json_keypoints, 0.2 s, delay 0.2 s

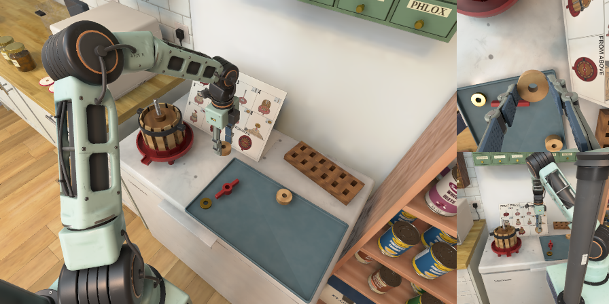R 541 81 132, 1 0 -100, 100 -6 1, 50. Base. Camera 27 -236 815, 55 32 -77, 51 -86 1
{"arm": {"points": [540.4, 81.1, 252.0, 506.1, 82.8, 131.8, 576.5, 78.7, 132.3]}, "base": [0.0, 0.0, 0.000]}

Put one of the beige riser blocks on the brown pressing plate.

{"arm": {"points": [530.4, 172.4, 321.7, 499.9, 173.1, 201.7, 560.8, 171.7, 201.7]}, "base": [-0.1, 0.2, 0.000]}
